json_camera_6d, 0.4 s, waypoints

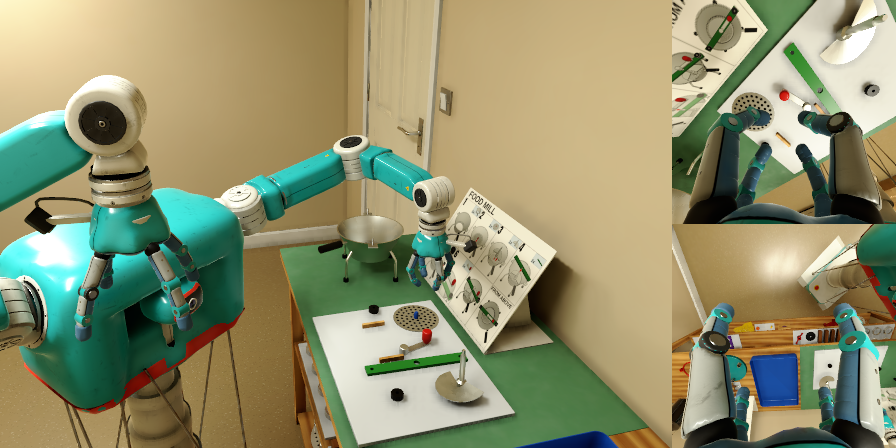R -222 87 609, 0 91 42, 58 -34 74, 126, tips 0 -73 123, 72 0 123, 0 72 123, -72 0 123. L 218 127 1226, 4 90 44, 28 42 -86, 45, tips 0 29 123, 29 0 123, 0 -29 123, -29 0 123. Base. Camera 830, 0 -91 -42
{"right": {"position": [-0.222, 0.087, 0.609], "rotation": [-0.814, -0.243, 0.527, 0.580, -0.344, 0.738], "gripper": 0.126, "thumb": [0.000, -0.073, 0.123], "index": [0.072, 0.000, 0.123], "middle": [0.000, 0.072, 0.123], "ring": [-0.072, 0.000, 0.123]}, "left": {"position": [0.218, 0.127, 1.226], "rotation": [0.959, -0.162, 0.235, 0.282, 0.416, -0.865], "gripper": 0.045, "thumb": [0.000, 0.029, 0.123], "index": [0.029, 0.000, 0.123], "middle": [0.000, -0.029, 0.123], "ring": [-0.029, 0.000, 0.123]}, "base": [0.000, 0.000, 0.000]}

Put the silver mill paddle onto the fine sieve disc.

{"right": {"position": [-0.222, 0.086, 0.609], "rotation": [-0.815, -0.244, 0.527, 0.580, -0.344, 0.738], "gripper": 0.126, "thumb": [0.000, -0.073, 0.123], "index": [0.072, 0.000, 0.123], "middle": [0.000, 0.072, 0.123], "ring": [-0.072, 0.000, 0.123]}, "left": {"position": [0.263, 0.216, 1.097], "rotation": [0.811, -0.301, 0.502, 0.583, 0.333, -0.741], "gripper": 0.046, "thumb": [0.000, 0.029, 0.123], "index": [0.030, 0.000, 0.123], "middle": [0.000, -0.031, 0.123], "ring": [-0.029, 0.000, 0.123]}, "base": [0.000, 0.000, 0.000]}
